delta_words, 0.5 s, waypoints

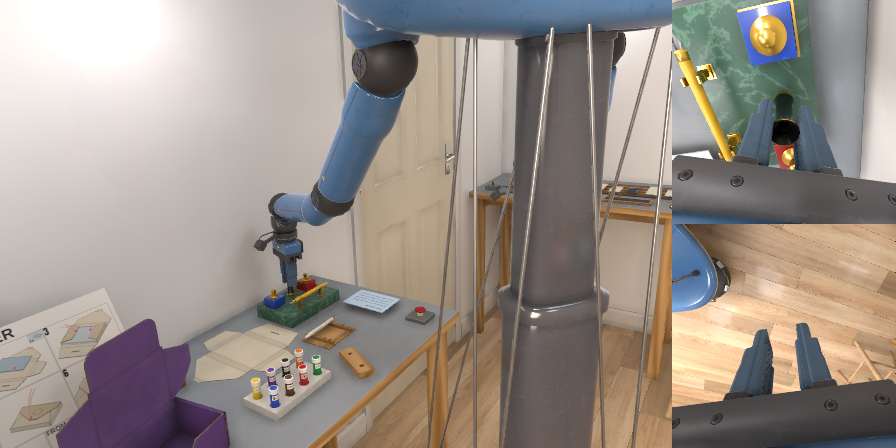R 533 560 1546, 0 100 0, 16 0 99, 26. L -177 612 1454, 0 100 0, -51 0 86, 24. Base. Camera 697, -2 30 95, 100 7 0

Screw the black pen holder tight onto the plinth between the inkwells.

R away 1 L right 1 down 2 cw 43 close 12 B500500500
